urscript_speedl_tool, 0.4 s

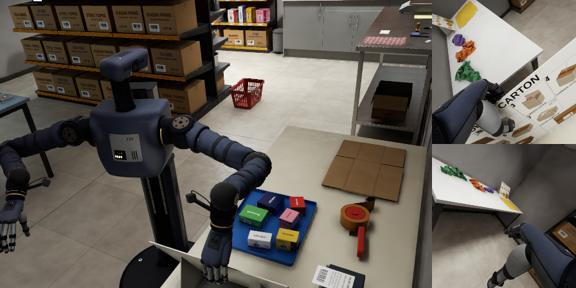R -741 825 899, 2 94 -34, 7 -34 -94, 96, tips 15 -12 123, 21 106 124, 4 106 125, -13 107 122, -28 104 102. L -62 785 702, 15 95 26, 48 -31 82, 50, tips 14 -14 124, 21 -80 126, 4 -79 126, -12 -80 121, -28 -82 109. Base. Camera 1786, -4 49 87, 100 9 0

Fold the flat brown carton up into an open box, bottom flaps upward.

speedl(in_tool([0.000, 0.000, 0.000, 0.00, 0.00, 0.00]), a=5) # right
rq_move(0) # right
set_thumb([0.000, 0.000, 0.000]) # right
set_index([0.000, 0.000, 0.000]) # right
set_middle([0.000, 0.000, 0.000]) # right
set_ring([0.000, 0.000, 0.000]) # right
set_little([0.000, 0.000, 0.000]) # right
speedl(in_tool([0.003, -0.009, -0.104, 0.00, 0.01, -0.04]), a=5) # left
rq_move(121) # left
set_thumb([0.000, 0.000, 0.000]) # left
set_index([0.000, 0.000, 0.000]) # left
set_middle([0.000, 0.000, 0.000]) # left
set_ring([0.000, 0.000, 0.000]) # left
set_little([0.000, 0.000, 0.000]) # left
set_base([0.000, 0.000, 0.000])
